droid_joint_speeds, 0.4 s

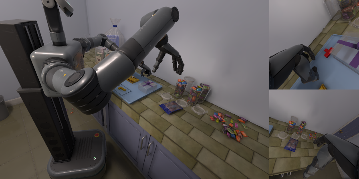R joints 80 79 -44 97 -99 88 -143, 566 -205 1119, 1 0 -100, 100 0 1, 96, tips 17 -11 123, 29 104 124, 6 105 125, -18 105 121. L joints 64 79 -82 106 48 -52 75, 637 324 814, -2 2 -100, -97 -24 1, 12, tips 17 -27 107, 26 -66 109, 6 -44 74, -13 -40 67. Torso joints 547. Base. Camera 304 -714 1345, 19 82 -54, 98 -17 8

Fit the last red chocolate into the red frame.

[0.00, 0.00, 0.00, 0.00, 0.00, 0.00, 0.00, 0.00, 0.000, 0.000, 0.000, 0.000, 0.000, 0.000, 0.000, 0.000, 0.000, 0.000, 0.000, 0.000, 0.19, -0.20, -0.03, -0.48, 1.12, 0.62, -2.00, 0.88, 0.000, 0.000, 0.000, 0.000, 0.000, 0.000, 0.000, 0.000, 0.000, 0.000, 0.000, 0.000, 0.000, 0.000, 0.000, 0.000]
